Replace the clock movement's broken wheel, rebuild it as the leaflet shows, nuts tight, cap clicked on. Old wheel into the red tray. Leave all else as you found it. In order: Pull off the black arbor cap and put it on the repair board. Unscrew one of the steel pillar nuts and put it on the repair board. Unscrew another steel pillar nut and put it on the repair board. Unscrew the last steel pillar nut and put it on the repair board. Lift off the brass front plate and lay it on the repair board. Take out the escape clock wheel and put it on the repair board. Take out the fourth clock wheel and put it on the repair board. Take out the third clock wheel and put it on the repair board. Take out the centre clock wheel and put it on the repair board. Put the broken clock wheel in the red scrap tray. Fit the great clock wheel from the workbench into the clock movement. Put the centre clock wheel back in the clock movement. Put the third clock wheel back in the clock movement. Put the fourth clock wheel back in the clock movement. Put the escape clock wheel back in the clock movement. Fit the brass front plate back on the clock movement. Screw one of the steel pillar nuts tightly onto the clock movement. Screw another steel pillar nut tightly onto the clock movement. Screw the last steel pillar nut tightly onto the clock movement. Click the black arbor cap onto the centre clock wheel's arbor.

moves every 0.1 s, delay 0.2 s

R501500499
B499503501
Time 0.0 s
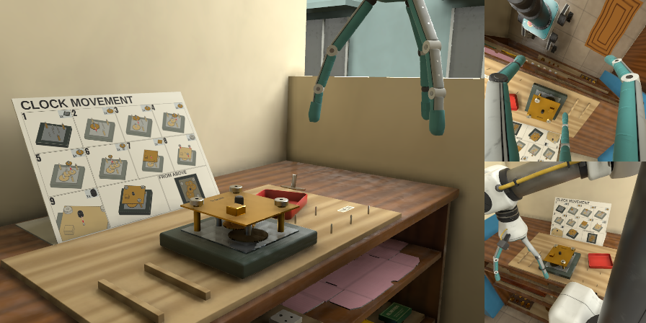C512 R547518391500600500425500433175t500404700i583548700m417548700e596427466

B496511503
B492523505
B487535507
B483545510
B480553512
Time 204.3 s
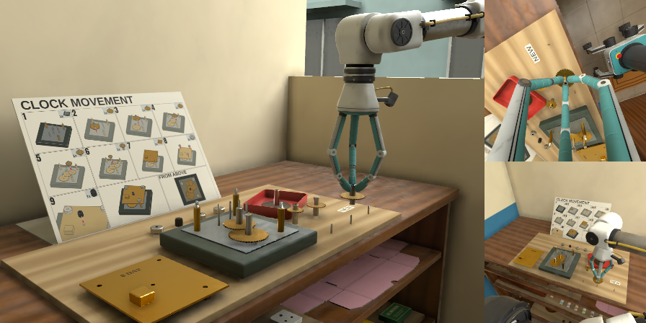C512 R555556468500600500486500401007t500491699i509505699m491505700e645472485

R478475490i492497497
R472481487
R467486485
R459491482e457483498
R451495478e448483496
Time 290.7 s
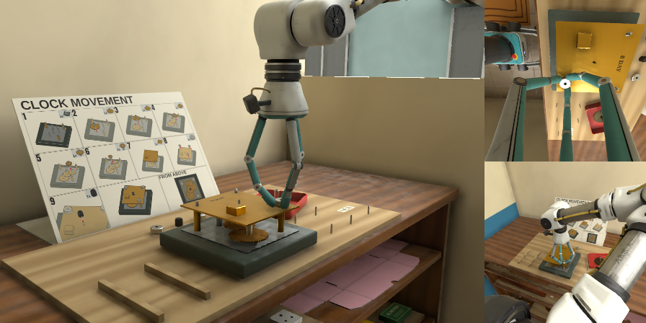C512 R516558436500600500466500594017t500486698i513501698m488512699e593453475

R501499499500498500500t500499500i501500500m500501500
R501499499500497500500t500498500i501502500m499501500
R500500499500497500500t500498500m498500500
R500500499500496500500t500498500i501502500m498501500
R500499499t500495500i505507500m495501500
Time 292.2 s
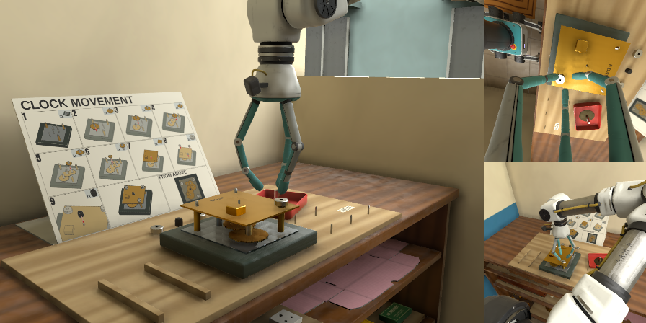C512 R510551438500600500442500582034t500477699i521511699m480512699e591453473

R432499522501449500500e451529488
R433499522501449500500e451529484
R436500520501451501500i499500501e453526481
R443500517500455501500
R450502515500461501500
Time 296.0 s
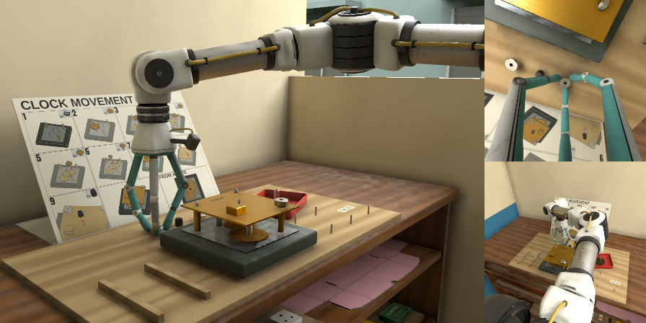C512 R459577454500600500421500439021t500483700i514508700m485509700e551490456

Rt500507497i490494496m509495496
Rt500506498i491495497m507496497
Rt500504499i493497498m506497498
Rm506496498
hold
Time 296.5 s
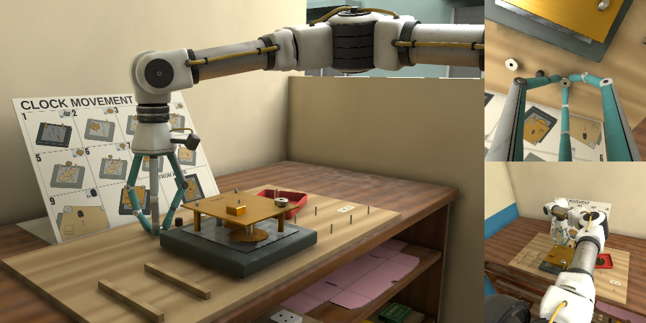C512 R459577454500600500421500439020t500484699i514507699m485509699e551490456

hold
R501498499
R501496499
R500491499500499500500
R500485498500495500500
R500476498500480500500
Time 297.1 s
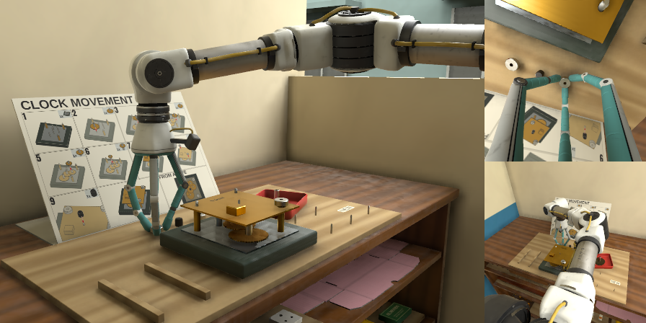C512 R459577454500600500421500439020t500484699i513507699m485508699e551489457

R501469498500464500500e499488498
R501463498500450500500e500486498
R503462497500445500500e501485499
R505463494500444500500t500505498m507496497e503487501
R508465492501445499500t500506498i492496498m508496497e505488502
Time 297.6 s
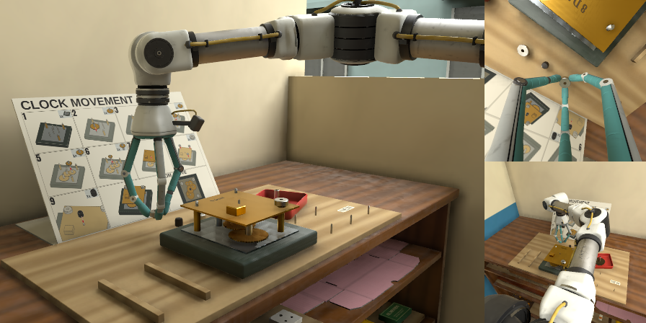C512 R459566454500600500451500413020t500484699i513508699m485508699e552484457

R512469489501447499500t500507498i491495497m509495497e508488505
R515473487500449499500t500506498e511490508
R519479483500450500500e514492513
R522485480499450500500e516496515
R525491478500448500500t500503499i494497498m506496498e517497516
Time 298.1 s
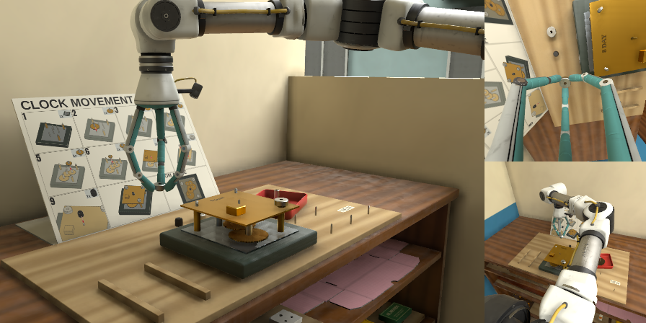C512 R463553451500600500524500403019t500484699i513507700m485508699e556479460

R527494476500445499500e517499515
R529498475500443499500e517501515
R529501475500443499500t500505499i493497498m507497498e516506515
R526505478499448499500i492496498m508496498e513509513
R521509481499455499500t500506499i492496497m509496497e510509510
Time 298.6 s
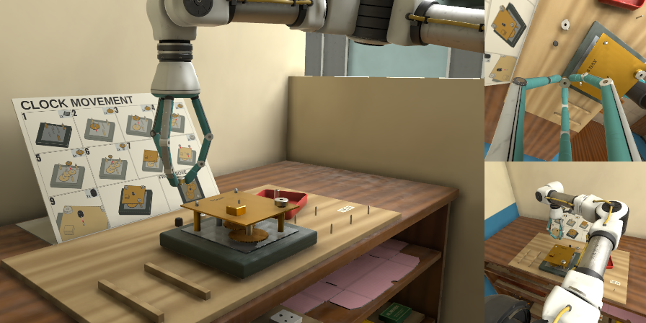C512 R473550442500600501584500446020t500484699i513508700m485508699e563478467

R513511488499470500500i491495497m509495497
R506511492500484500500
R502508497t500506498
hold
hold
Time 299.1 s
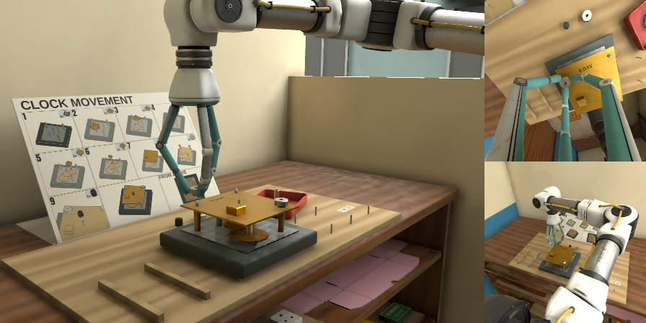C512 R480554437500600500600500493019t500484699i513507700m485508699e566481470

hold
hold
R500501499
R500503499
R500504499
R500505499
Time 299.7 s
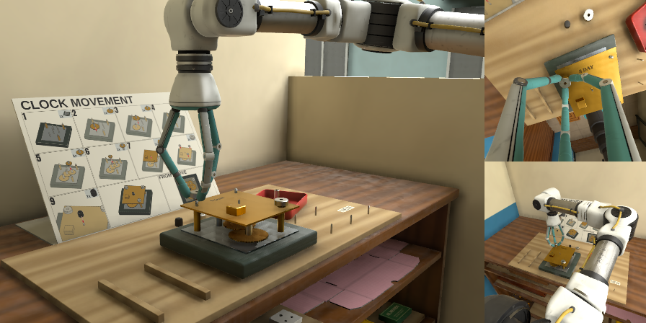C512 R480555437500600500600500493019t500484699i513507700m485508699e566481470

R500505499
R500505499
hold
hold
hold
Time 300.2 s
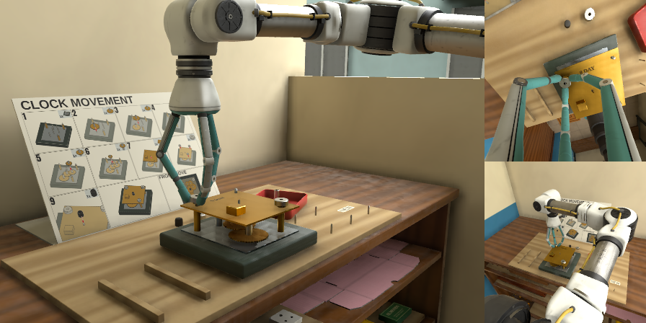C512 R480557437500600500600500493019t500484699i513507700m485508699e566482470

R500500498500517500500
R500500498500534500500
R500500498500553500500e500495499
R500500498500563500500i490497497m509493497
R500500498500570500500e500491498
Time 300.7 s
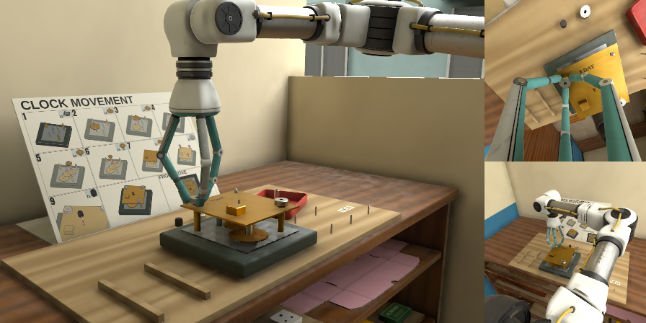C512 R480557437500600500596500472019t500484699i514507700m486509699e566482470

R500500498500572500500
R500500498501573500500e501491498
R500500498501573500500
R500499499500573500500e499490497
R499499499500573500500i489498497m508493497
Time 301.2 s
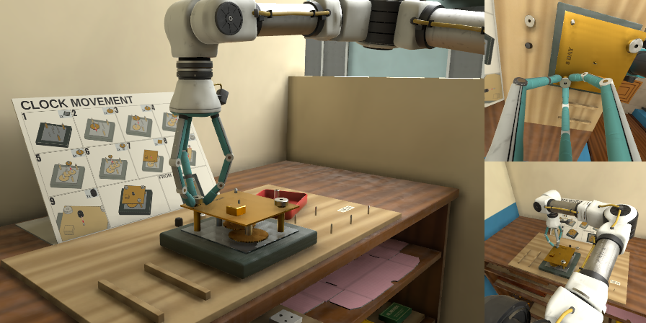C512 R480558437500600500531500405019t500484699i514507700m486509699e566478469

R500499499500573501500e499490497
R500500499500573500500
R499499499501573500500e501487496
R499499499500573500500
R499499499501573500500e498487494
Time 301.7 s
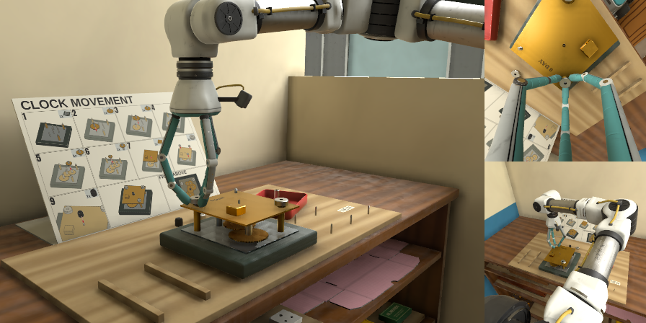C512 R480558437500600500435500424019t500484699i514507700m486508699e566474468

R500499499500573500500
R500499499500573500500e500487495
R500499499500573501500
R500499499501573500500
R500499499501573500500e498484491
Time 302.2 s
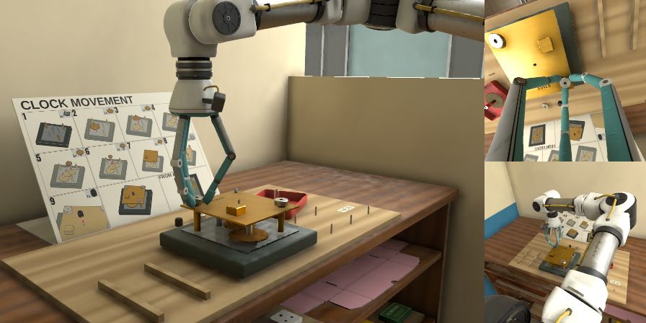C512 R480558437500600500401500516019t500484699i514507700m486508699e566468465

R500499499500573500500
R501499499500573500500e499480489
R501499499500573501500
R501499499500573500500
R501499499501573500500e497484488
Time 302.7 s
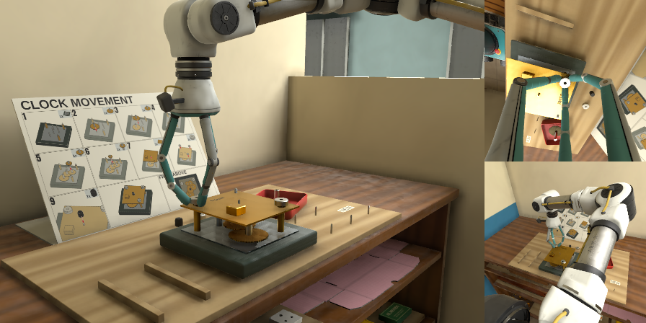C512 R480558437500600500463500593019t500484699i514508700m485508699e565461462

R501499498500570500500
R501499498500551500500
hold
hold
hold
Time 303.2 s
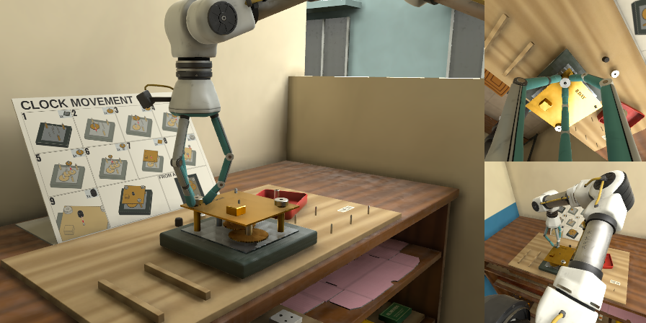C512 R480558437500600500551500586019t500484699i514508700m486508699e565455458

R501499498
hold
Rt500503499i494499498m504497498
R501499498501498500500t500501500i500500501m500500501
R501499498501496500500t500499500i501501500m499500500
R501499498500494500500t500498500i501501500m498501500e498501499
R501499498500487500500t500498499i501501499
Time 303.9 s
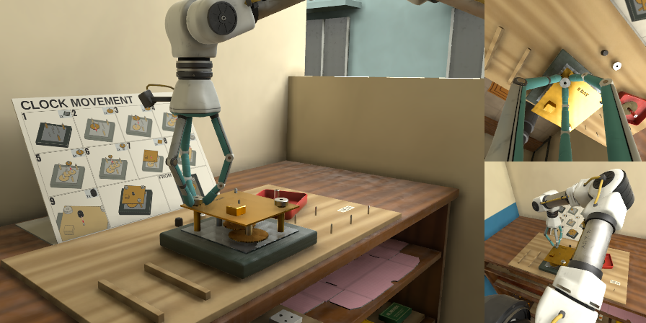C512 R480557437500600500554500584021t500483699i515508701m485509700e565455458

R500500499500477500500t500497500i502501500m497502500
R500499499500461500500t500497500i503502500
R500500499500445500500t500498500i503502500e499518511
R500499499500434500500
R500500499500428500500t500499501e499520511
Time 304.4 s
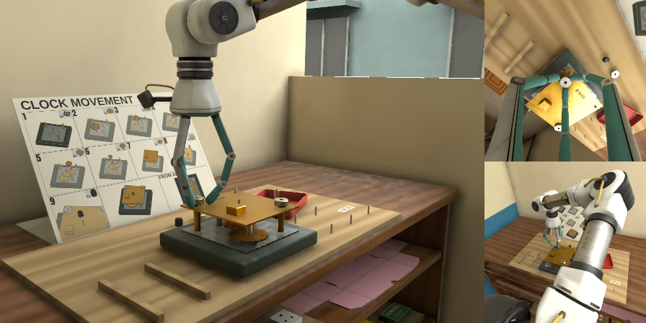C512 R480557437500600500526500596029t500479699i518510700m482510700e565458460

R500499498500426500500t500499501
R500500498500425500500e499518509
R500499499500425500500
R501499499501424500500
R500499499501424500500e499518507
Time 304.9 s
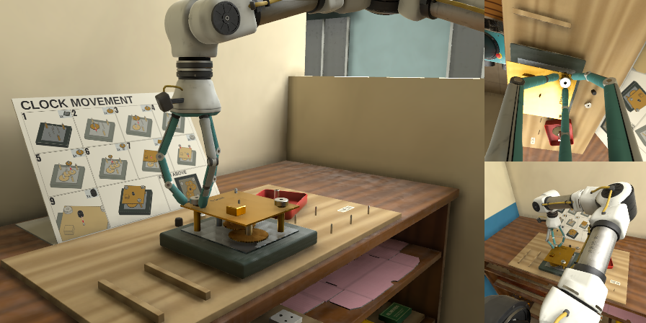C512 R480558437500600500432500574031t500478700i519511700m481511700e566465464

R500500499500425500500
R500500498500425499500e499516505
R500500498500425499500
R500500498500425500500e498515504
R500499499500425500500
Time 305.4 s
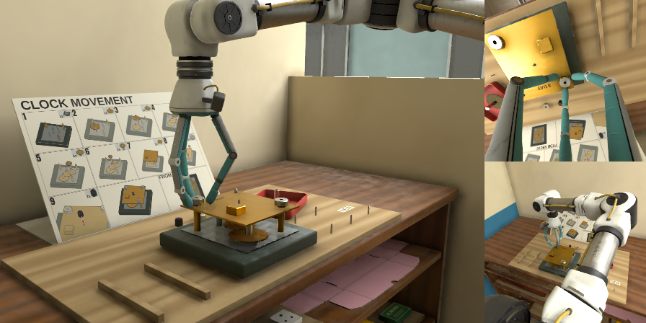C512 R480558437500600500403500477031t500478700i519511700m481511700e566472467

R500499499500425500500e500510503
R501499499500424500500
R500499498500424500500
R500499498500425500500e500512503
R500500499501425500500
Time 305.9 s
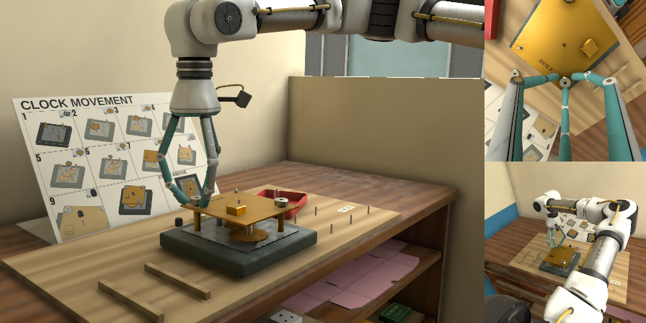C512 R480557437500600500472500404031t500478700i519511700m481511700e566477469

R500500499501425500500e500509502
R500499499500424500500
R500499499500425500500e500509502
R500499499500425500500
R500500498500425500500e499509501
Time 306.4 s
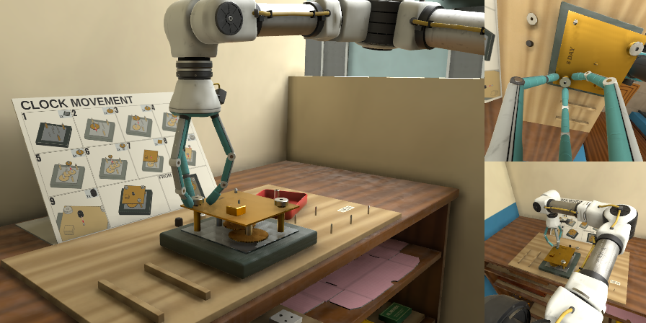C512 R480557437500600500570500429031t500478700i519511700m481511700e566481469

R501499498500437500500
R501500498500460500500
R500500499500481500500
R500499499
hold
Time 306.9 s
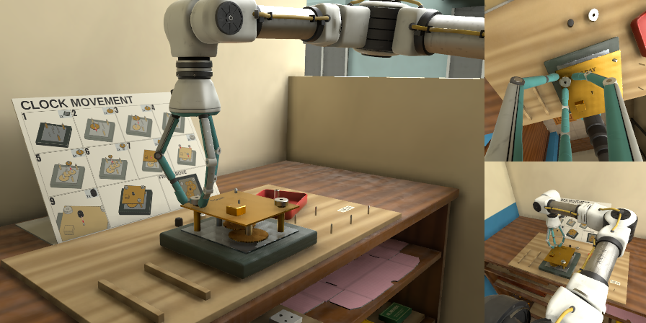C512 R480557437500600500600500506031t500478700i519511700m481511700e566483470

hold
Rt500503500i496498500m503499500
Rt500506500i494497500m505497500
hold
Rt500506500i494497500m504497500
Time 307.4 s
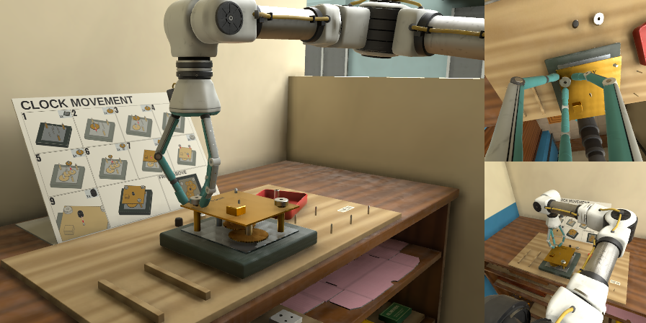C512 R480557437500600500600500509025t500481700i516509700m484510700e566483470

Rt500501500i499499499m501500500
Rt500505498i493496497m506497498
Rt500509497i488492495m511494496
Ri487492495m511493495
R500499498500503500500t500509497
R500499498500517500500t500507498i490494497m508495497
R500499498500534500500t500506498i492495497m506496498e500496499
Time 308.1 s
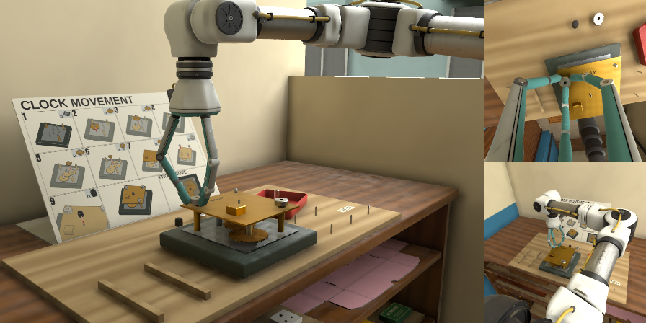C512 R480557437500600500600500508019t500484700i514509700m487508699e566483470

R500499499501552500500m506495498
R500499499501564500500i491495497
R500500499500571500500e501492499
R500500499500574500500
R500499499500575500500
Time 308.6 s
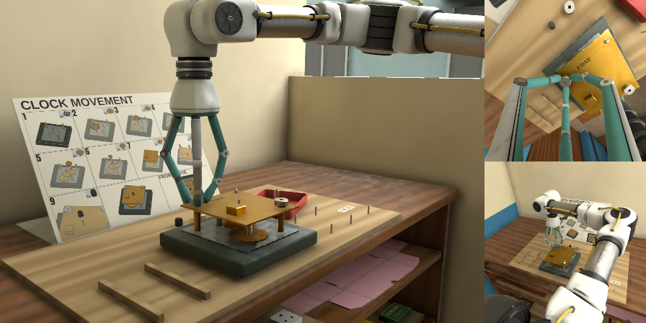C512 R480557437500600500583500444020t500484699i515508700m487509699e566481470

R500499499501576500500t500507498i490495497m507493497e501491498
R500499499501576500500t500508498i489494496m508492497
R501499498500576500500t500508497i488494495m509491496e499490497
R500500498500575500500
R500499499500575500500i488494496m509492496e500490497
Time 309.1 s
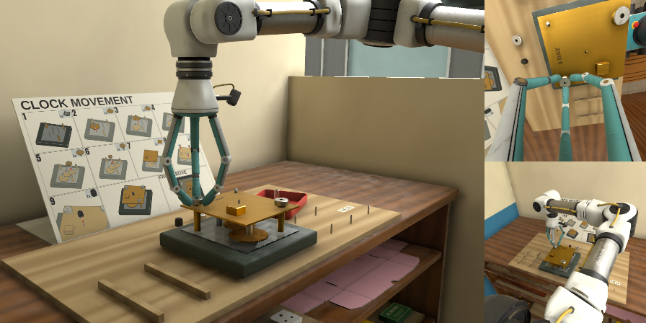C512 R480558437500600500491500400019t500484699i514508700m487508699e566477469

R500499499500575500500i489494496
R500499499500576500500e501486496
R501499498500576500500
R501499498501575500500
R501499498501575500500e500487495
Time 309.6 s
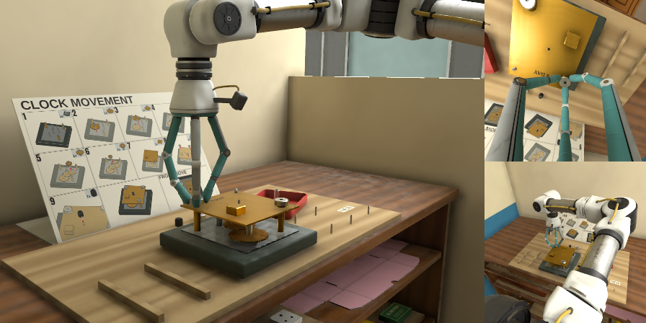C512 R480558437500600500409500459019t500484699i514509699m487508699e566472467

R501499498500575500500
R501499498500576500500e499484493
R501499499500576500500
R500499498500575500500t500508498i490492496e498484491
R500499498501575500500
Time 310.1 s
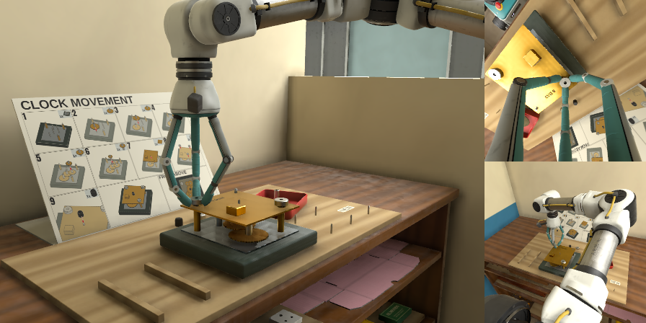C512 R480558437500600500419500559019t500484699i513509699m486508699e566466465

R500499498500575500500e498484490
R501499498500575500500
R500499498500575501500e498480487
R500499498501572500500
R500499498501552500500
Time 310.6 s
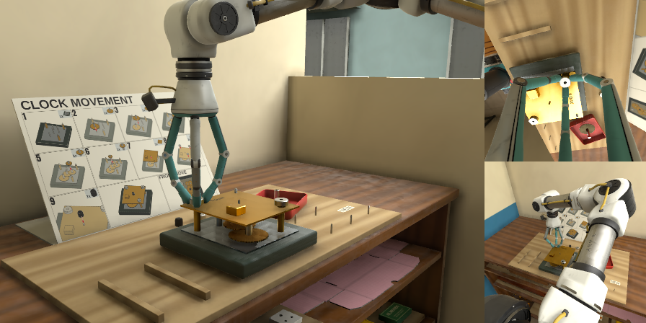C512 R480558437500600500511500599019t500484699i514508699m487508699e565459461

R500499498501529500500
hold
R500499498500503500500
Rt500506499i492496498m506493498
hold
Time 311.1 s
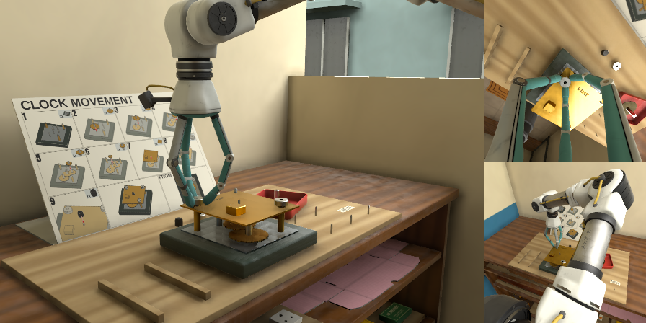C512 R480558437500600500554499584019t500484699i514508699m487508699e565455457

Rt500503499i496498499m503496499
R500500499500498500500t500500499i500499500m501500500
R500500499500497500500t500499500i501500500m499500500
R500499499500495500500t500498500m499501500
R500499499500488500500t500498500i502500499m498501499
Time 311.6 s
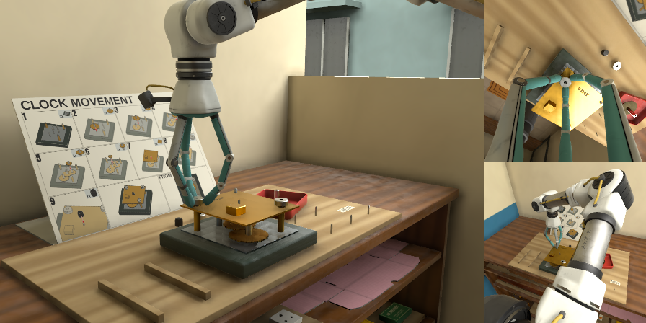C512 R480558437500600500553500585022t500483699i515509700m486509700e565456458

R500499499500476500500t500497499i502501499m498501499
R500500498500461500500t500498500i503501500m498501500e501512508
R501500498500445500500t500498500m498501500
R501500499500434500500m498501500e502518512
R500499499500428500500
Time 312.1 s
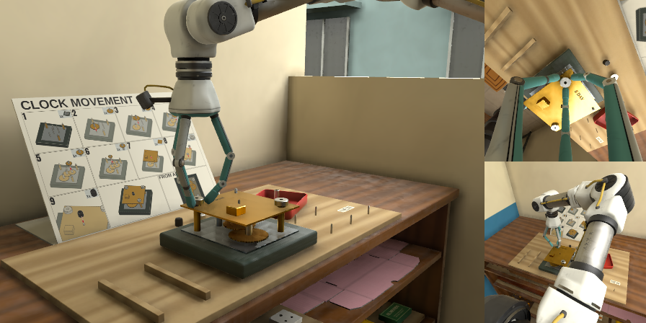C512 R480558437500600500518500598028t500480699i518511700m483511699e565459460

R500499499500426500500t500499501e501520511
R500500498500425500500m499500501
R500500499500425500500e501518509
R500499499500424500500
R500499499500425500500e500515506
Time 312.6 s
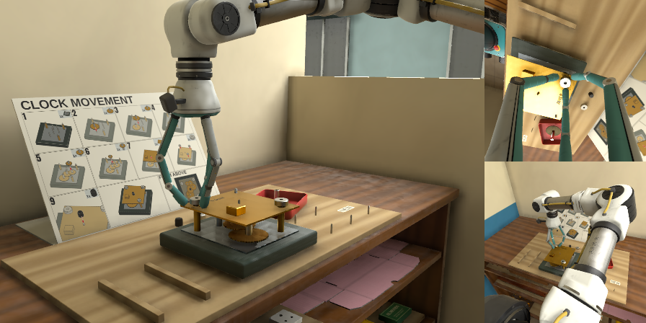C512 R480558437500600500425500566031t500478700i519511700m481511700e566466465

R500499498500425500500
R500500499500425500500e499515505
R501500499500425500500
R500500499500424500500e498515504
R500499499501424500500
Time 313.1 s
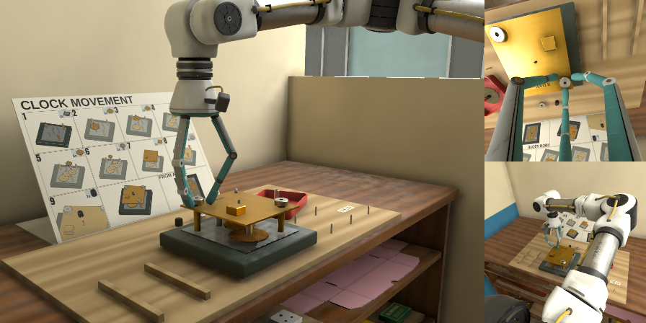C512 R480558437500600500406500467031t500478700i519511700m481511700e566472467

R500499498501424500500e498511502
R501499498501425500500
R500500498500425500500
R500499499500425499500e499511502
R500500499500425499500
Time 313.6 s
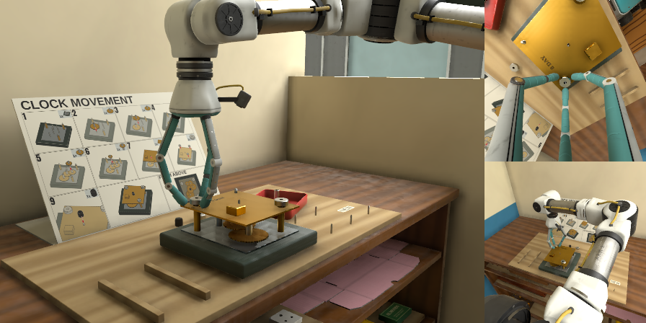C512 R480558437500600500483500402031t500478700i519511700m481511700e566477469

R500499499500425500500e498509501
R500499498500425500500
R501499499500425500500e500509502
R501500499500424500500
R500499499500424500500e501508502
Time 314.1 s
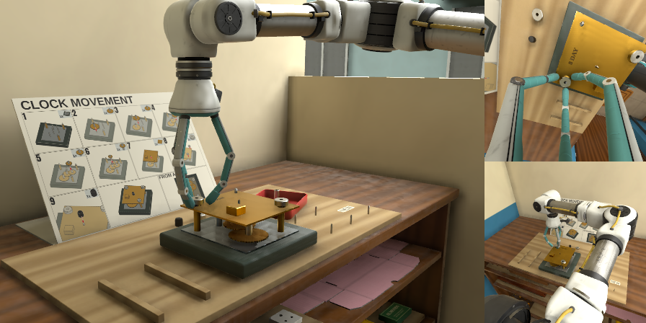C512 R480558437500600500577500436031t500478700i519511700m481511700e566481470

R500499498500437500500
R500500498500460500500
R500500498
hold
hold
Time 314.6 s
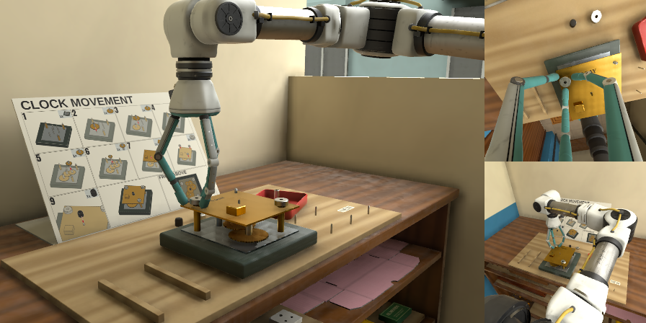C512 R480558437501600500600500508031t500478700i519511700m481511700e566484470

hold
Rt500504500i497498500m503498500
Rt500506500i495497500m505497500
Rt500506500i495497500m505497500
Rt500506500i495497500m505497500
Rt500501499i499500499m501499499
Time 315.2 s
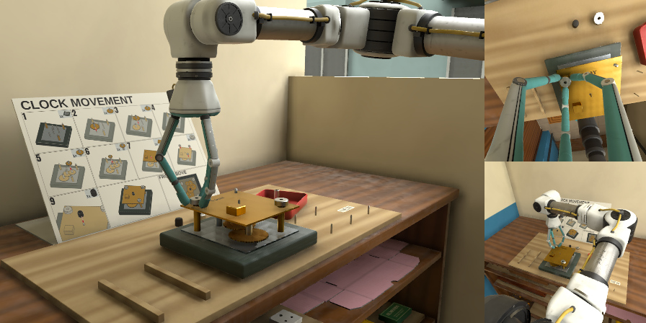C512 R480558437500600500600500509022t500483700i515509700m485509700e566484470

Rt500506498i493496498m506496498
Rt500510496i488493495m511493495
hold
R500499499500502500500m511493496
R500499499500516500500
R500499499500534500500i489493496e500495499
R500499499501553500500
R500499499501565500500
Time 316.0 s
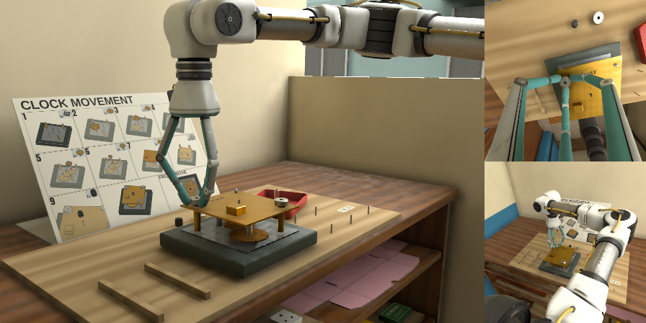C512 R480558437500600500600500500019t500484699i514508700m487509699e566483470

R501499498501571500500t500506498i492495497m507494497e501493499
R501499499500574500500
R501499499500575500500t500507498i491494497m508494497e500491498
R500499499500575500500t500509498i490494497m509494497
R500499499501575500500t500510497i489494496m510493496e500490497
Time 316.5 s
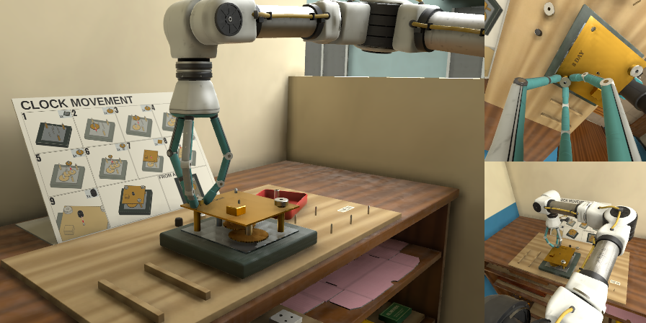C512 R480558437500600500561500421020t500484699i514508700m486508699e566480469

R501499498501575500500t500509497
R501499498501576500500e500489497
R501499498500576500500i489493496
R500499498500576500500e501489497
R500499498500575500500
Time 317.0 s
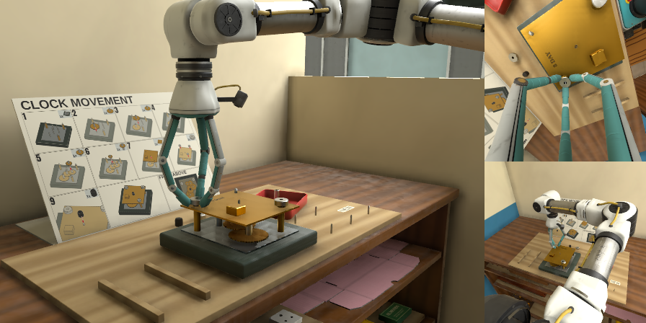C512 R480558437500600500461501408019t500484699i514508700m486509699e566476468

R500499498500575500500e499488495
R501499498500575500500
R500499498500575501500e500486495
R501499498501575500500
R500499498500576500500e498486493
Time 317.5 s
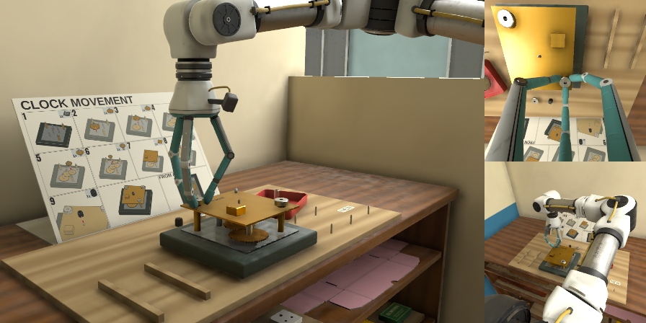C512 R480558437500600500401500489019t500484699i514508700m486509699e566471467

R500499498500576500500
R500499498500576501500e498484492
R500499498501575500500
R500499498500575500500e497484490
R500499498500575500500
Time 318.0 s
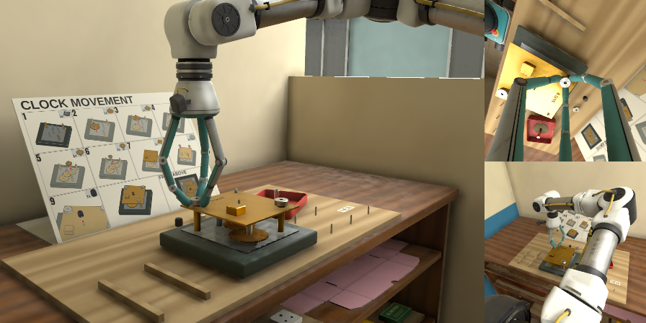C512 R480558437500600500442500581019t500484699i514508700m486509699e566464463

R500499499500575501500e499482489
R500499499501572500500
R500499498501552500500
R500499499500529500500i489492496m510491496
hold
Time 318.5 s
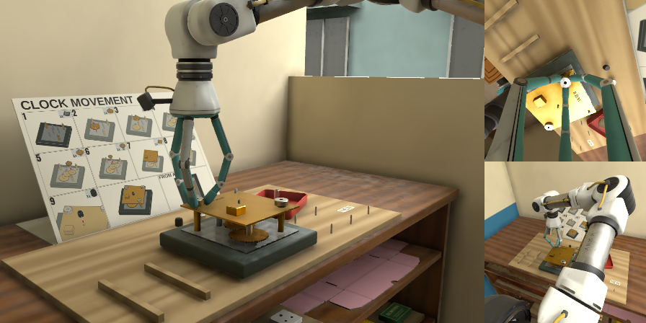C512 R480558437500600500540500592019t500485699i514508700m486509699e565457459

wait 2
R500499498
Rt500504499i495496498m505496498
R500499498500499500500t500499500i500500501m500500501
R500499498500497500500i501500500m499500500
R500499498500495500500t500498500i501501500m498501500
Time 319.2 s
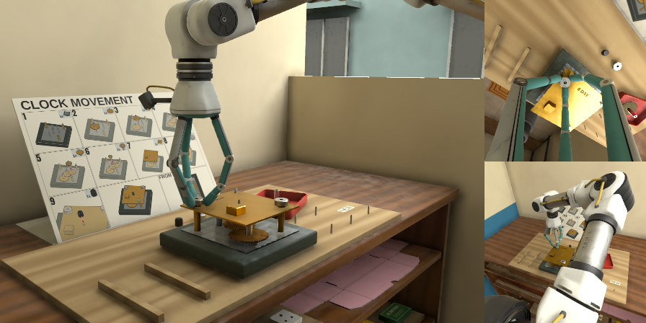C512 R480558437500600500554500584020t500484699i514508700m486508699e565457459

R500500499500488500500t500498500i502501499
R500500499500477500500t500497500m498501500e500508505
R501500499500461500500t500497500i503501500m497501500
R501499499501445500500i503501500e501514509
R500499499500433500500i502501500
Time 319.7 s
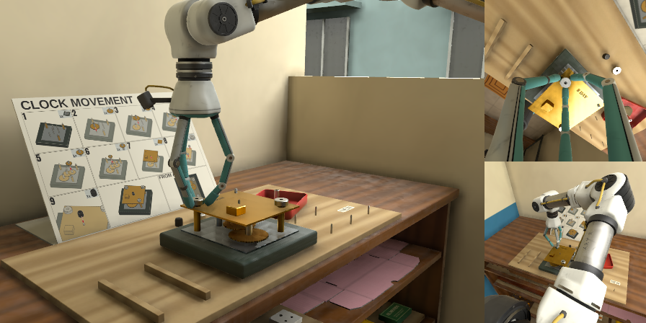C512 R480558437500600500539500592026t500480699i517510700m483510700e565458460

R500499499500427500500t500499500e502519511
R500499499500425500500
R500499499500425500500e501516509
R500500498500425500500
R500500498500425500500
